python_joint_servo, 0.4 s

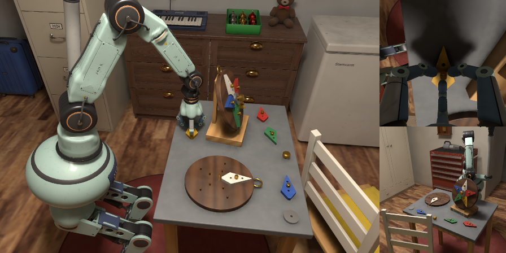R joints -17 16 121 -6 32 55, 364 115 14, 0 0 -100, 83 -56 0, 23, tips 0 -20 132, 17 10 133, -17 9 133. Torso joints 162. Base. Camera 281 -844 828, 6 77 -64, 100 -8 0
arm.servo_j([-0.288, 0.282, 2.118, -0.104, 0.553, 0.965])
arm.gripper.move(0.023)
arm.move_thumb(0.000, -0.020, 0.132)
arm.move_index(0.017, 0.010, 0.133)
arm.move_middle(-0.017, 0.009, 0.133)
torso.move(0.162)
base.move(0.000, 0.000, 0.000)

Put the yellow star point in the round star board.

arm.servo_j([-0.288, 0.292, 2.119, -0.106, 0.542, 0.966])
arm.gripper.move(0.017)
arm.move_thumb(0.000, -0.015, 0.132)
arm.move_index(0.013, 0.007, 0.132)
arm.move_middle(-0.013, 0.007, 0.132)
